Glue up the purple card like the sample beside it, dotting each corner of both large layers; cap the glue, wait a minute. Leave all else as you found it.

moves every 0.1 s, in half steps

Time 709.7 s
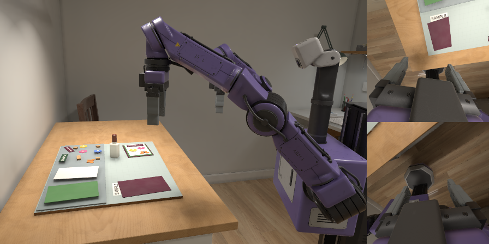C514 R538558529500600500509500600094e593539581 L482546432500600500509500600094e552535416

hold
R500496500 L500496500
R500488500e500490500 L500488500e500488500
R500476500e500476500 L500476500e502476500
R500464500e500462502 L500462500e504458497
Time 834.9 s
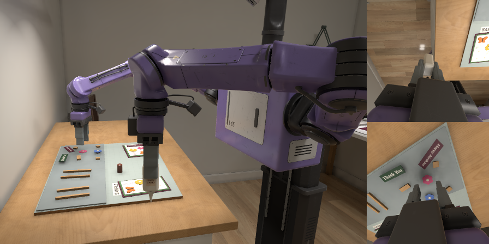C514 R401594516500600500503500600040e473513550 L484564384500600500494500600023e561506350

R500500500
R500502500
R500512500502502500500
R500524500502504500500
R498536500500506502500
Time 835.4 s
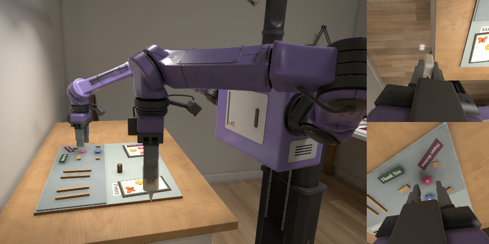C514 R401596516501600500504499600040e473514549 L484564384500600500494500600023e561506350

R498544498500508502500
R498542498
R500534500500504500500
R500518500
hold
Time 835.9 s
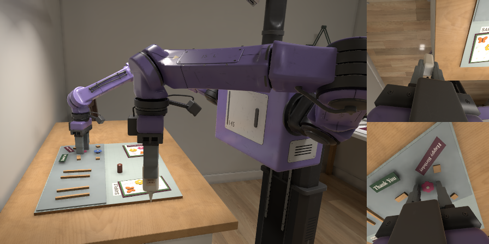C514 R400603515500600500508500600040e471516548 L484564384500600500494500600023e561506350

hold
R500500500500500500497
hold
R500500500500500500497
hold
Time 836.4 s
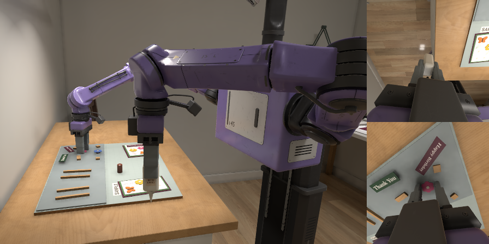C514 R400603515500600500508500600034e471516548 L484564384500600500494500600023e561506350

R500500500500500500497
hold
R500500500500500500497
hold
R500500500500500500497
hold
R500498500
R500486500e502500506
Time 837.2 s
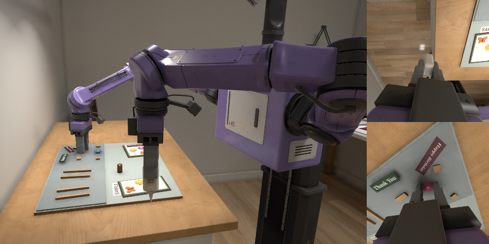C514 R400603515500600500508500600029e471516548 L484564384500600500494500600023e561506350

R502468498
R513448487
R530438474
R554448449500502500500
R575466430e521460510
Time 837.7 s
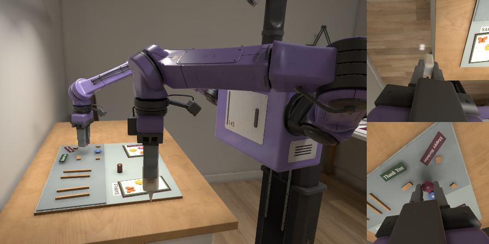C514 R404594512500600500508500600029e474511550 L484564384500600500494500600023e561506350

R591486414e518462503
R597496408500502500500e516464495
R599500408500504498500e511464483
R599500406e508466475
R599500406500504498500e505466467
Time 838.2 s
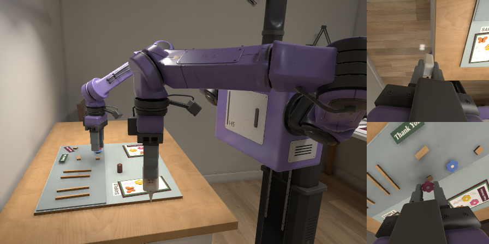C514 R424592493500600500510500599029e477503548 L484564384500600500494500600023e561506350

R599500406e507464461
R599500408500504500500e506464451
R599500408e506466445
R601502408e505468437
R599500406498502498500e507470431
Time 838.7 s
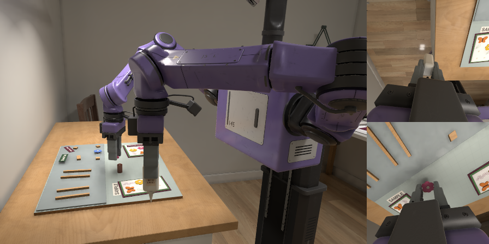C514 R445592473499600501512499599029e478496538 L484564384500600500494500600023e561506350

R599500408498504498500e508470427
R599500406e510474423
R599500408500504500500e514476419
R597502410e515482415
R586508419500502500500
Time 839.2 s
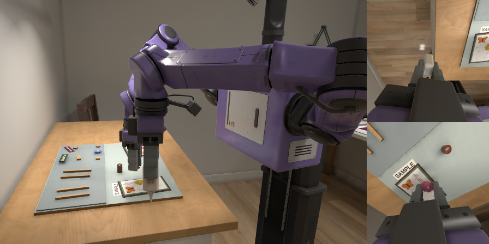C514 R465592454499600501515499599029e481490521 L484564384500600500494500600023e561506350

R573516432498502498500
R547526456
R526530476
R507524491
hold
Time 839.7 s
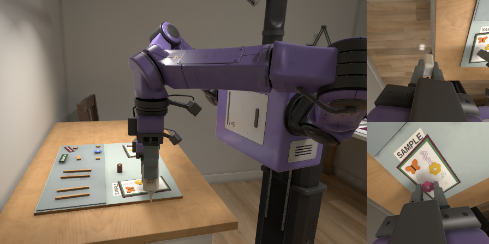C514 R476597444500600500516500599029e482490509 L484564384500600500494500600023e561506350

hold
hold
hold
R504508502
R506514504
R508522503
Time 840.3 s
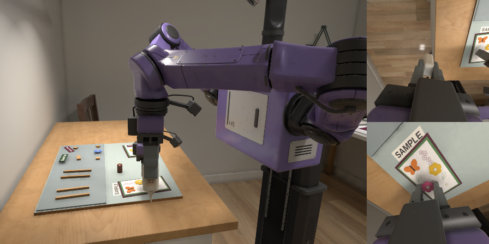C514 R476599444500600500516500599029e482490509 L484564384500600500494500600023e561506350

R508522503
R506520502e493510493
R502516502
hold
R500504500
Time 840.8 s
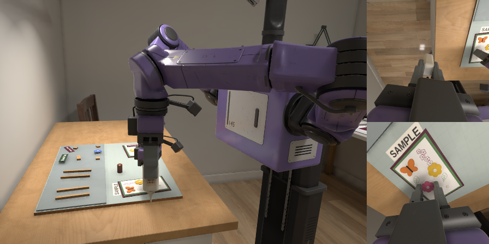C514 R477603445500600500516500599029e481492507 L484564384500600500494500600023e561506350

hold
hold
R500500500500500500506
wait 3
R500498500
R500494500
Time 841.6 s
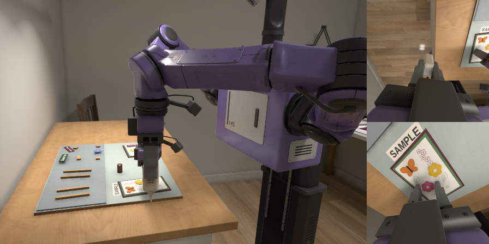C514 R477603445500600500516500599035e481492507 L484564384500600500494500600023e561506350

hold
R500494500
R502498500500500500478
R500500500
R500504500
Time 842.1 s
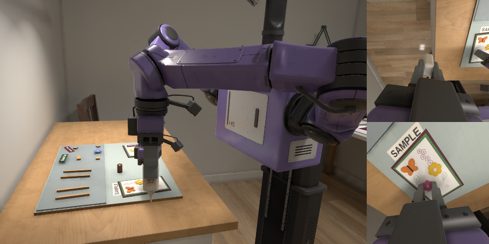C514 R477602445500600500516500599021e481491507 L484564384500600500494500600023e561506350

R500508500
R500508500
hold
hold
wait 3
R500488502
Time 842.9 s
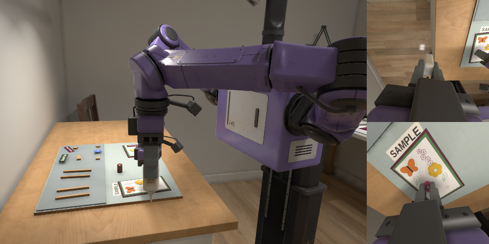C514 R477603444500600500516500599013e481492507 L484564384500600500494500600023e561506350

R498472504
R487450513500496500500
R470438526500492500540e501486558
R442448547500486500540e488498577
R419468567500480500540e479514588
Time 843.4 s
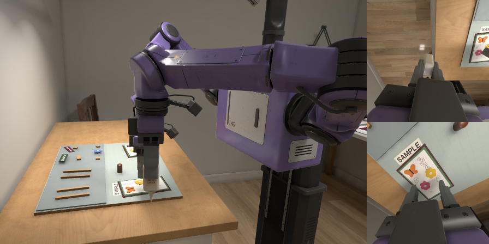C514 R471593449500600500510500599067e482489516 L484564384500600500494500600023e561506350

R402490580502474500528e475526588
R397498587502472500500e477534588
R395500587502472500500e481538584
R395500589500474500500e486540579
R395500589500474500500e490540571
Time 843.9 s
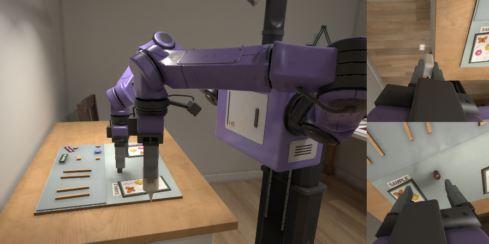C514 R449592467501600500491500600081e477496534 L484564384500600500494500600023e561506350

R395502589500474502500e491540565
R395500587500472502500e493540557
R397500587502472502500e492542549
R397500587502472500500
R397500587502474500500
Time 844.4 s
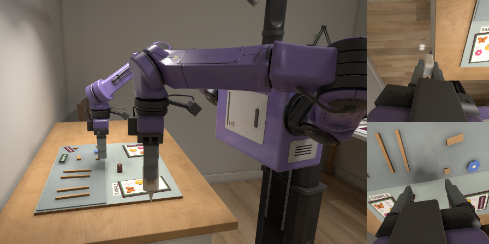C514 R427592486501600500471500596081e475505546 L484564384500600500494500600023e561506350

R395500587500474502500
R395498587500472502500
R395498587500472502500e484542505
R394498585500472502500e482542495
R394500585500474502500e477546484
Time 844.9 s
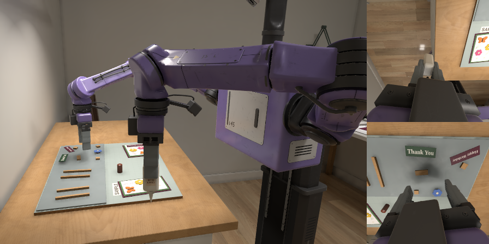C514 R405592505501600500452500588081e473513549 L484564384500600500494500600023e561506350

R394500585500474502500e474546470
R400500578500474502500e468550456
R411500569500476502500
R436504549500482502500
R460510529
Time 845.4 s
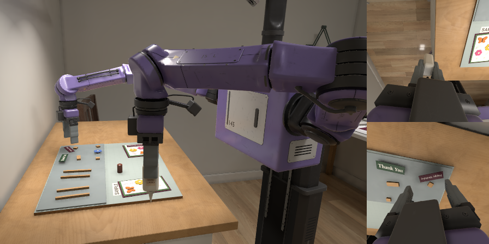C514 R386593520501600500438501579081e467524541 L484564384500600500494500600023e561506350

R481508512
hold
R498500498
hold
hold
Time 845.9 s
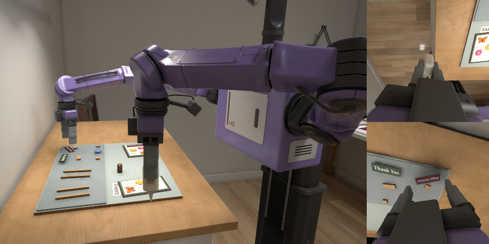C514 R385594521500600500438500578081e466526538 L484564384500600500494500600023e561506350

R506494496500498500500
R513488489500494500465
R536488469500486500500
R558492451500476500500
R581498433500468500500
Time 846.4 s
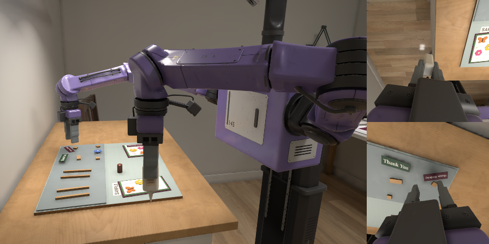C514 R391592515500600500431500572046e468522543 L484564384500600500494500600023e561506350

R594498422500462500500e526466550
R602500416500460500500e523474542
R603500411500458498500e519482531
R603500411500458498500
R603500413500460498500
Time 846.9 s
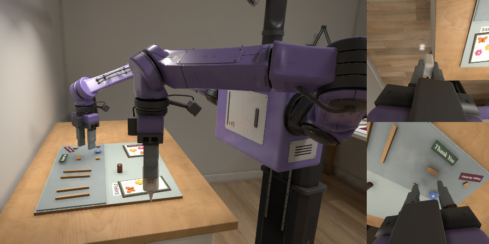C514 R412592498499600500413499549046e473516551 L484564384500600500494500600023e561506350

R603500413500460498500
R605498413500460498500e504484494
R603498411500458498500e499486486
R603500413500458498500e496486478
R603500413500458498500e493484468
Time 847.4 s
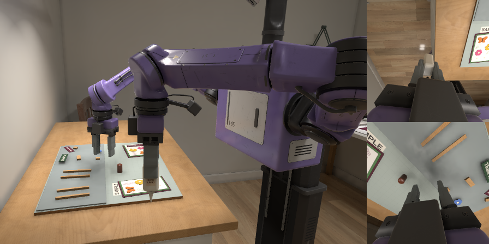C514 R434592479500600500402500521046e473512549 L484564384500600500494500600023e561506350

R603500413500460500500e493482462
R603500413500460500500e490484455
R603500413500460500500e490484447
R603502413500458498500e489486439
R601500414498458498500e491486433
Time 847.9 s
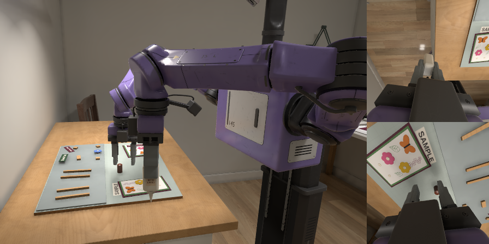C514 R456592461499600501400499491046e472508539 L484564384500600500494500600023e561506350

R601500414498460498500e492488428
R598502418498460498500e494490424
R587512429500466498500e494500426
R568526442500472500500e493508436
R541536465500484500500
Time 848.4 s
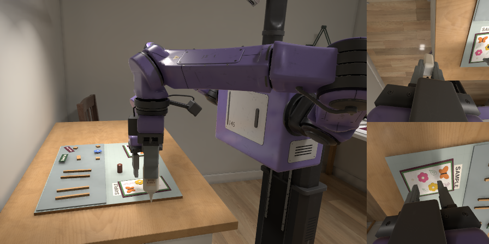C514 R473594447500600501405500467046e470506524 L484564384500600500494500600023e561506350

R521538482
R508526495
R502514500
R500504500498500500500
hold
hold
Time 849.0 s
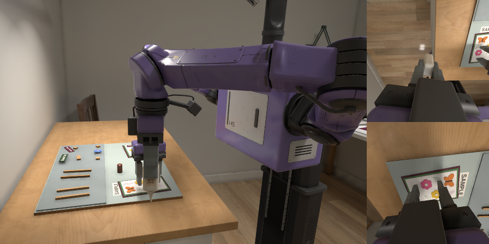C514 R476599444500600500407500464046e469509520 L484564384500600500494500600023e561506350

R498506500
R498514500
R498520500
R500520500
R500516500
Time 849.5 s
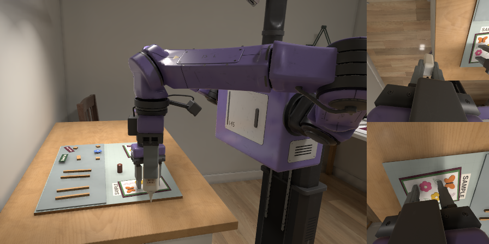C514 R475602444500600500407500464046e469510519 L484564384500600500494500600023e561506350

R500512500
R500508500
hold
hold
hold
R500504500500500500496
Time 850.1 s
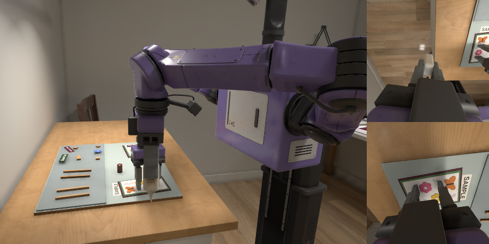C514 R475603444500600500407500464046e469510519 L484564384500600500494500600023e561506350

hold
R500504500500500500496
hold
R498504500500500500496
hold
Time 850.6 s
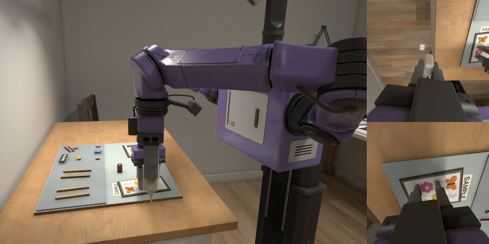C514 R475603444500600500407500464035e469510519 L484564384500600500494500600023e561506350

R498504500500500500496
hold
R500504500500500500496
hold
R500504500500500500496
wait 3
R500500500500500500507
R500498500
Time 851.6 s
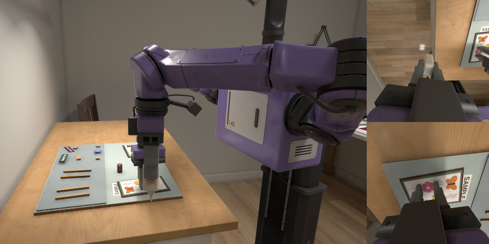C514 R475603444500600500407500464029e469510519 L484564384500600500494500600023e561506350

R498494500
R500490500
hold
hold
hold
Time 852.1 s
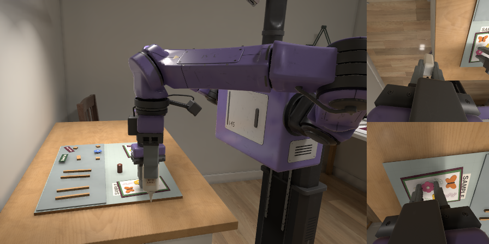C514 R475602444500600500407500464029e469510519 L484564384500600500494500600023e561506350

hold
R502490496
R503478492
R507470483e503492492
R508472477
R509482481
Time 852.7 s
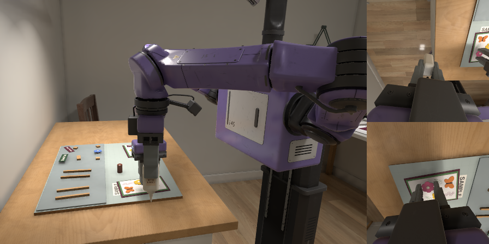C514 R476597441500600500407500464029e469508518 L484564384500600500494500600023e561506350

hold
R502498496
hold
hold
R500484500
R498466502
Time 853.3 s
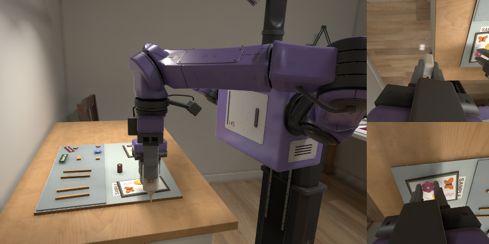C514 R477597440500600500407500464029e470508517 L484564384500600500494500600023e561506350

R491440513
R482428528 L500500504
R462432555e510482571 L497502516
R444450579e507498592 L495506535
R430470600e507514608 L487514567
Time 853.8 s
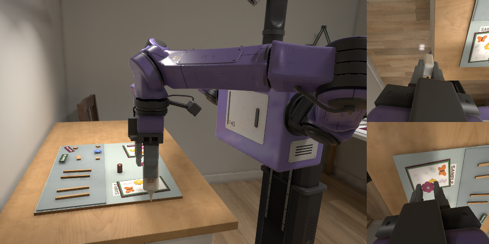C514 R472584447500600499407500464029e472503528 L484564386500600500494500600023e560506351

R422480609e513518607 L484522596
R423484613e516524605 L479528618
R421484613e522526601 L480530628
R423486611e524532594 L478530630
R423484611 L478530630
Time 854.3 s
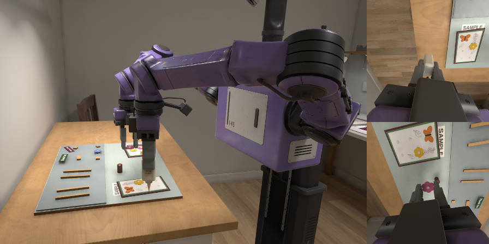C514 R455580470500600499407500464029e476508551 L480570409501600499494501600023e547503361

R422486609 L476530630e428498572
R426486602 L479530632e428504578
R440490583 L478530630502502502500e432508582
R457492560 L480528622e440510583
R477496534 L484522598e453510570
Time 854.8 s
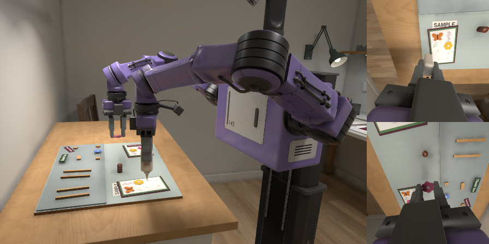C514 R441577490500600499407500464029e481514564 L475576436501600500495500600023e532503377

L490516569
L493508537
hold
L498500502500500500500
hold
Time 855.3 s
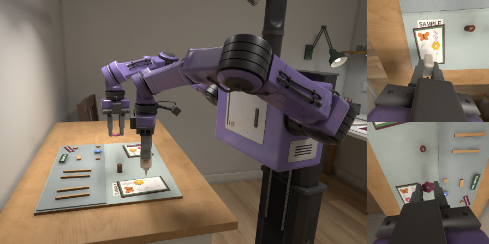C514 R440577492500600500407500464029e481515565 L474578445500600500495500600023e528505384

hold
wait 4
L500500498
hold
hold
L502514500
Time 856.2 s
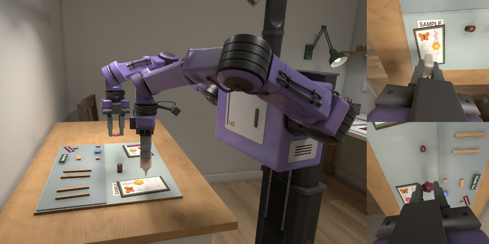C514 R440577492500600500407500464029e481515565 L474578445500600500495500600023e528505384

L502530500
L502542500
L500542500
L500530500
hold
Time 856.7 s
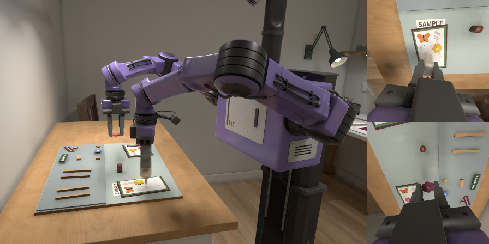C514 R440577492500600500407500464029e481515565 L474585445500600500495500600023e527507384

hold
L502498500
L504486504e502498498
L511476507e506492498
L530476524e506484504
L547488536e507480507
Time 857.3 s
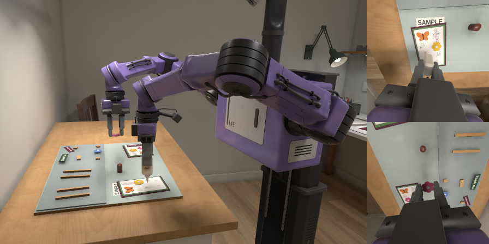C514 R440577492500600500407500464029e481515565 L475583446500600500495500600023e527506384

L545508536e501488510
L532522524e497500508
L513522511
hold
hold
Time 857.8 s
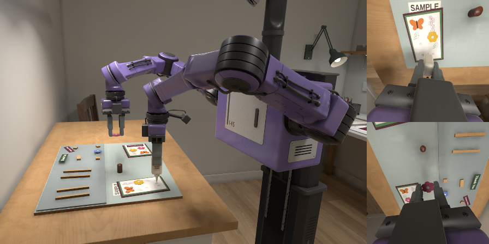C514 R440577492500600500407500464029e481515565 L481586451500600500495500600023e527505386

hold
hold
hold
L500484498
L502468494
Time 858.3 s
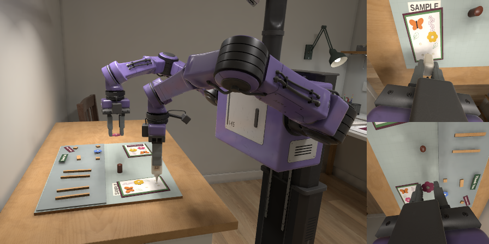C514 R440577492500600500407500464029e481515565 L481586451500600500495500600023e527505386

L502448474
L504440448e533476459
L505444411e547484432
R502500496 L505456385e556494417
R509502485 L505468367e563500413
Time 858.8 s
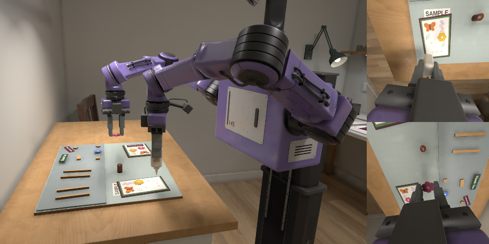C514 R440577492500600500407500464029e481515565 L482575439500600500495500600023e535501376

R520502470 L505472363e565504416
R540506445 L507474363e568506420
R558510421 L507474363e568510428
R570514402 L507474361e569512434
R576516394 L505474361498498500500e568514442
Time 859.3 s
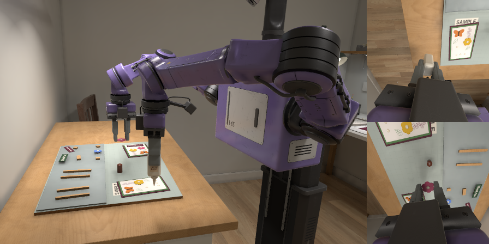C514 R448578480500600500407500464029e478511557 L483569411500600501495499600023e549503359

R578516391 L505474363e564516449
R580516391 L506474371e559516457
R580516391 L506480395
R579516389 L504486423
R576520392e487484391 L501492458
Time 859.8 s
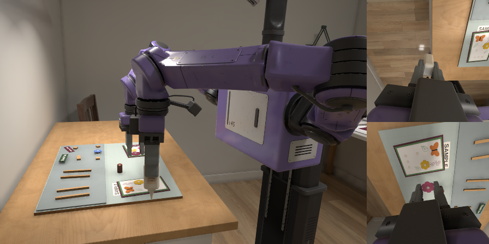C514 R465582457500600501407500464029e473504537 L484564386500600500494500600023e561506351

R572526398e489496393
R558548419
R542566442 L500500502
R522570470
R509560487
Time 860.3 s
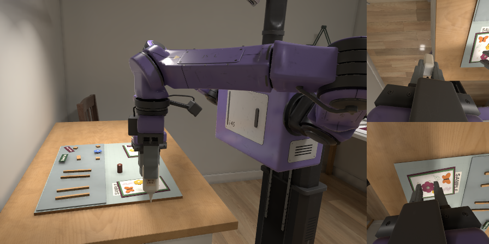C514 R477592441500600501407500464029e471505518 L484564384500600500494500600023e561506350

R500536498
hold
hold
R500500500
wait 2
R496506506500498500500
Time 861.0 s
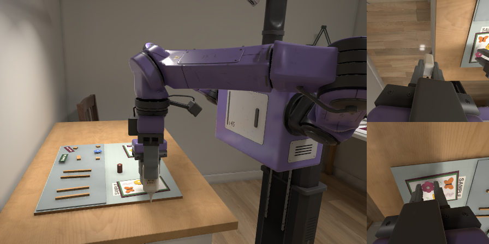C514 R477597440500600500407500464029e470507517 L484564384500600500494500600023e561506350

R493514513
R489522519500496500500e491518517
R487526519
R491524515
R495520508
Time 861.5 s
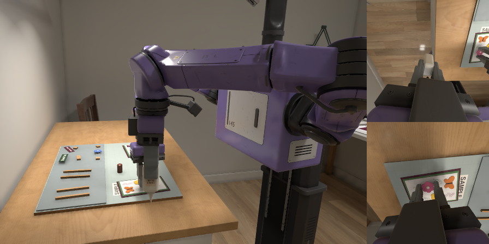C514 R475601444500600500407500462029e469510519 L484564384500600500494500600023e561506350

R500512502
hold
hold
hold
R500500502500500500510
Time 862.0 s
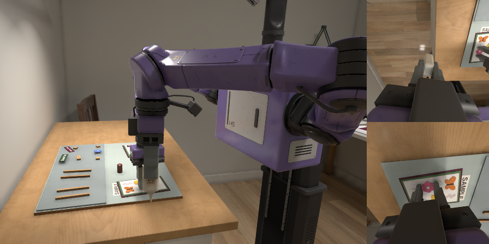C514 R475602444500600500407500463029e468511519 L484564384500600500494500600023e561506350

R500500500500500500506
hold
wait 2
R500496502
R500494502
hold
